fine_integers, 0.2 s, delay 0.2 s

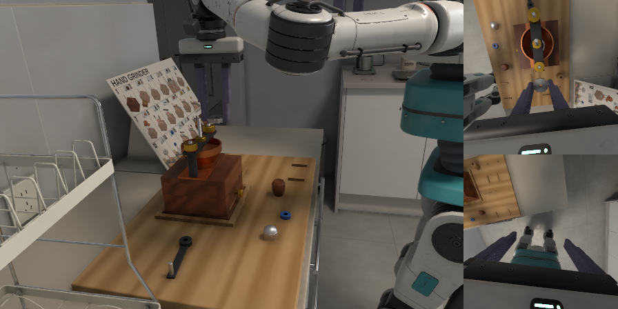R 305 7 347, 0 0 -100, 0 -100 0, 128. L 463 385 189, 1 0 -100, 92 39 1, 39. Base. Camera -36 998 415, 56 -74 -38, -81 -58 -5
30488,660,34705,-31409,4,15,12800,46289,38535,18931,17265,26179,38,3895,0,0,0

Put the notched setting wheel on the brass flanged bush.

30483,664,34706,-31412,6,4,12800,43401,44683,24652,17270,26228,35,2914,-9,5,0
